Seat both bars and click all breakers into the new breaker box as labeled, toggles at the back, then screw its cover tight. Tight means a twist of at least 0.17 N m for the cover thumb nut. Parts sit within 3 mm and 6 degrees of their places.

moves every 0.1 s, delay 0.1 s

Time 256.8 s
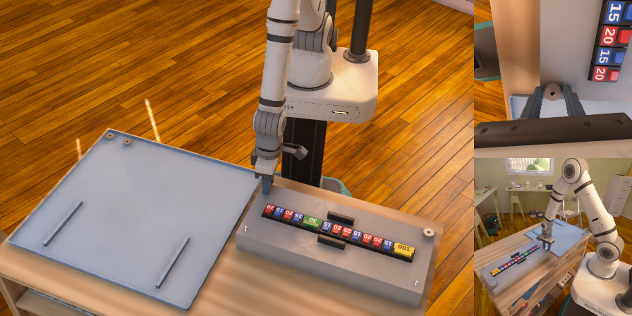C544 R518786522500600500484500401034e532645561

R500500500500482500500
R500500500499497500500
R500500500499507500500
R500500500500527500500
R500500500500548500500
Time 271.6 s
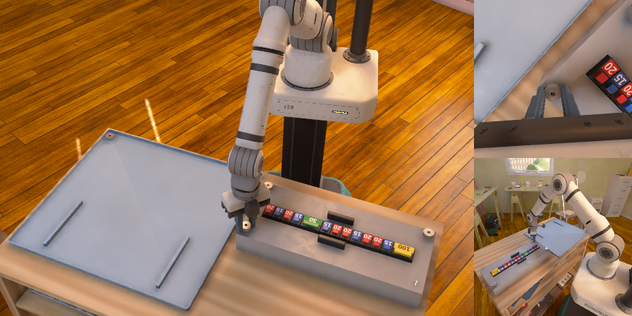C544 R503785486500600500595500533024e526660546

R500501500500539500500
R500501500500516500500
hold
hold
R500502500500498500510
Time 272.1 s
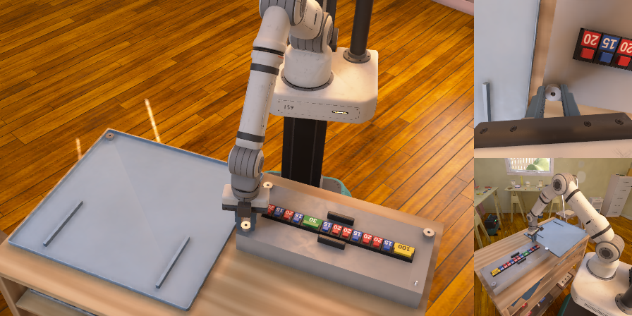C544 R503785486500600500599500487024e526660546

R500502500500493500500
R500501500500472499500
R500499500500451499500
R500499500500440500500
R500500500500438500500
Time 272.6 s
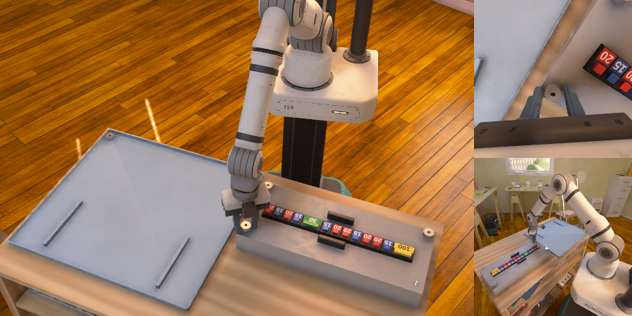C544 R503786486500600500594499534034e525661546

R500500500500437500500
R499500500500437500500
R500500500500437500500
R500500500500437500500
R500499500500437499500
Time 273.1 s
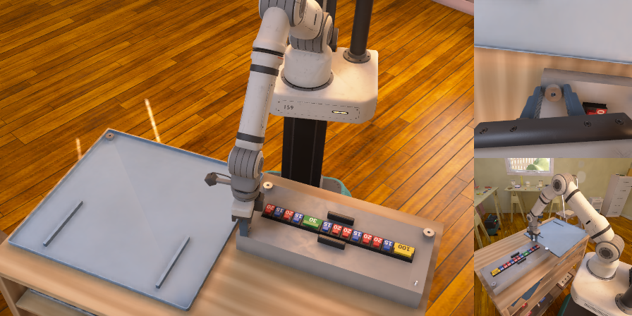C544 R503786486500600500498500600034e526661546

R500499500500437499500
R500500500500438500500
R500500500500438500500
R501500500500437500500
R500500500500437500500
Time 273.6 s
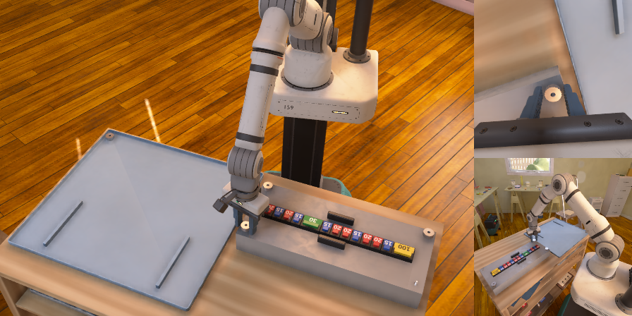C544 R503786486500600500409500542034e525661546

R500500500500437500500
R500500500500437500500
R500500501500437500500
R500499501500437500500
R500499500500437500500
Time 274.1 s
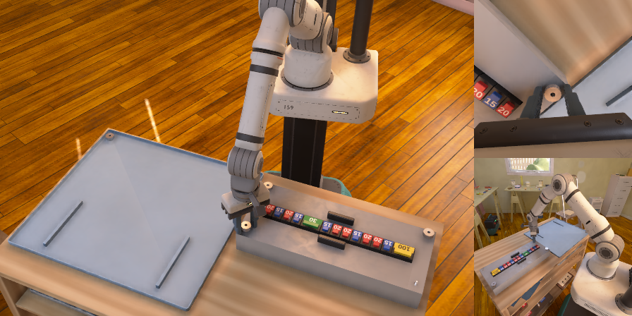C544 R503786486500600500423500437034e525661546

R500500500500441500466
R500500500500460500500
R500500500500482500500
R500499500500497500500
R500499500499507500500
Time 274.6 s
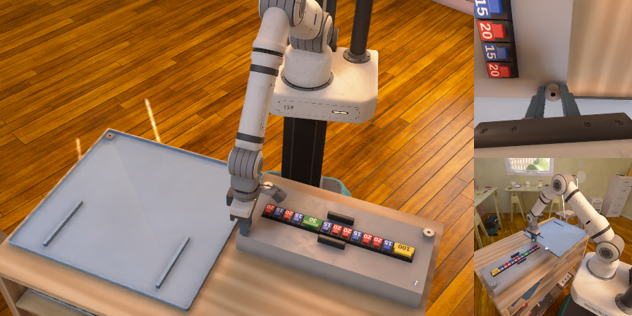C544 R503786486500600500471500404024e525661546

R500499500499528500500
R500499500500549500500
R500499500500560500500
R500499500500562500500
R500499500500563500500
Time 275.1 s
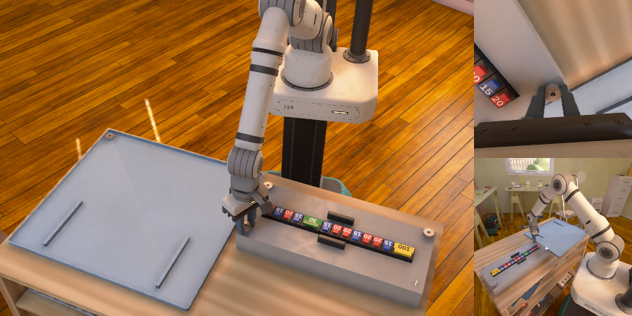C544 R503786486501600500411501455024e525661546

R500499500500563501500
R500499500500563501500
R500499500500563500500
R500499500500563500500
R500499500500563500500
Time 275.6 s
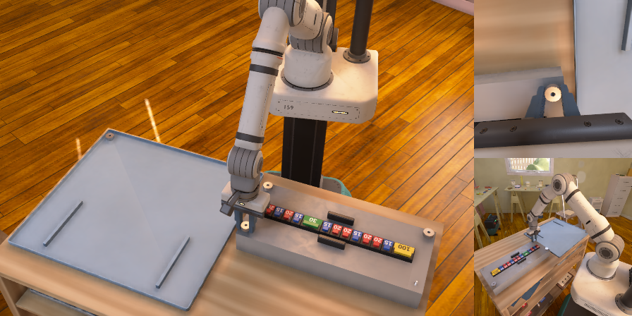C544 R503786486501600500421501561024e525661546

R500499500500563500500
R500499500501562500500
R500499500501562500500
R500499500501563500500
R500499500501563500500
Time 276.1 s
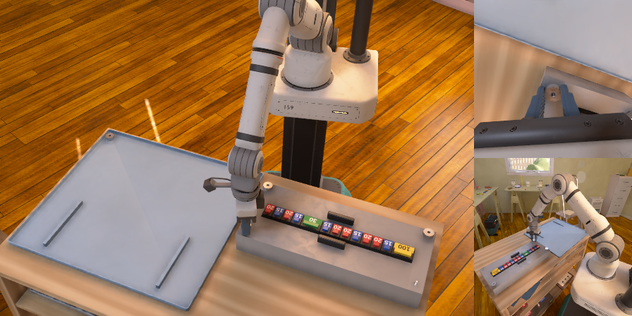C544 R503786486500600499520500598024e525661546

R500499500501563500500
R500499500500563500500
R500499500500563500500
R500499500500563500500
R500499500500559499510
